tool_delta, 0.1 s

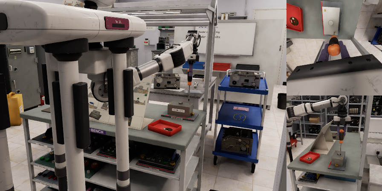R 290 240 1467, 0 100 0, 16 0 99, 31. Base. Camera 514, 0 25 97, 100 -1 0

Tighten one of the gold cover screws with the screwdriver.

R495502500500501501490
